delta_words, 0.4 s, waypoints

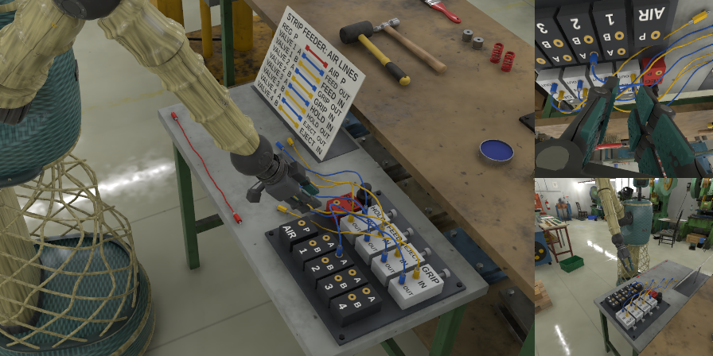R 94 1096 1093, 53 81 27, -13 -23 96, 23. Base. Camera 2052, 0 69 73, 100 0 0

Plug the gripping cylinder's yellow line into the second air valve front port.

R left 27 down 7 away 89 tipnear 5 cw 15 tipleft 20 B500500500
